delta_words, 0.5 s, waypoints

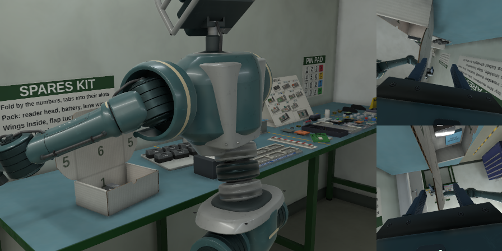R -261 283 1405, -49 57 -66, 80 -1 -60, 66. L -464 362 1222, 57 31 76, -80 -1 60, 59. Base. Camera 1346, 0 22 98, 100 2 0

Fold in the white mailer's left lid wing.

R left 2 down 3 near 4 tipaway 0 L right 2 away 2 tipaway 0 B500500500
